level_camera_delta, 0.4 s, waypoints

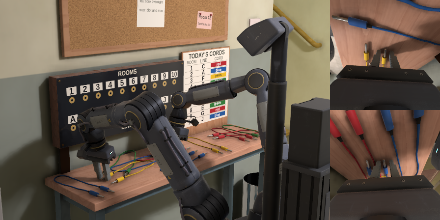R 19 615 1749, -20 97 -16, 60 0 -80, 25. L -215 615 1536, 13 97 22, -87 1 50, 25. Base. Camera 630, 0 24 97, 100 0 0

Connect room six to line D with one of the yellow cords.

R500499500500501500475 L500499500500500500475 B500500500
